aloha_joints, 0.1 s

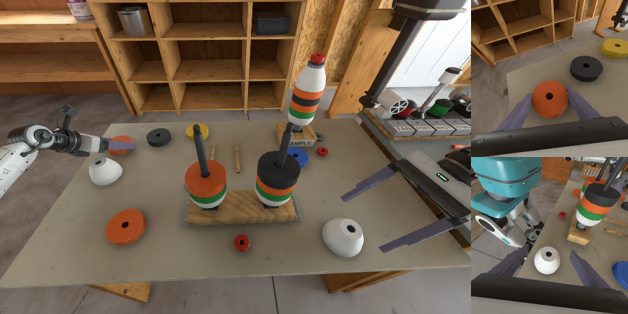R joints 23 80 -28 105 -54 86 -89, 330 -285 100, -19 69 -70, 96 27 0, 107. L joints 37 50 -26 70 -112 50 -20, 667 441 21, 69 -18 -70, -26 -97 0, 88. Torso joints 280. Base. Head 0 46. Camera 150 0 490, 69 0 -72, 0 -100 0
[0.638, 0.870, -0.449, 1.219, -1.948, 0.876, -0.343, 0.69, 0.402, 1.403, -0.489, 1.836, -0.941, 1.494, -1.549, 0.84, 0.280, 0.000, 0.000, 0.000, 0.001, 0.810]

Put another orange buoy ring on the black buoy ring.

[0.644, 0.877, -0.449, 1.230, -1.949, 0.887, -0.333, 0.60, 0.403, 1.402, -0.489, 1.836, -0.941, 1.494, -1.548, 0.84, 0.281, 0.000, 0.000, 0.000, 0.001, 0.810]
